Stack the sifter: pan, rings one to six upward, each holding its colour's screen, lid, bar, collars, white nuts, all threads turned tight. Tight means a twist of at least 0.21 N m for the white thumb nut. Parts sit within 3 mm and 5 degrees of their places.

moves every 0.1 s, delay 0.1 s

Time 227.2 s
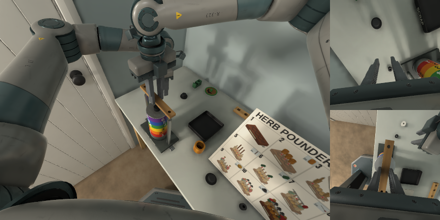C552 R492592334501600500580499560025e576515327 L499630384501600500533500406039e422546350 E508552

hold
R500507499
R500515499
R500520499
R500518499
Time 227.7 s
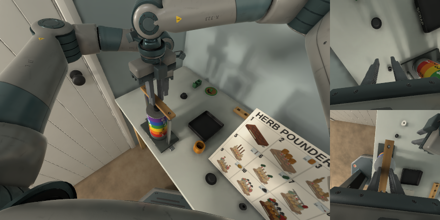C552 R492595334501600500580499560025e576517328 L499630384501600500533500406039e422546350 E508552

R500513498
R501509498
hold
hold
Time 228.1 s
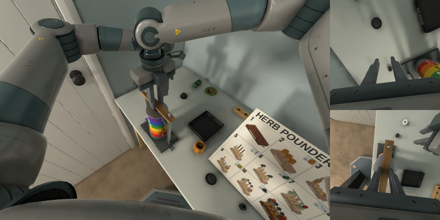C552 R492600334500600501580499560026e576520329 L499630384501600500533500406039e422546350 E508552

hold
R500500499
hold
R500500499500500500514
hold
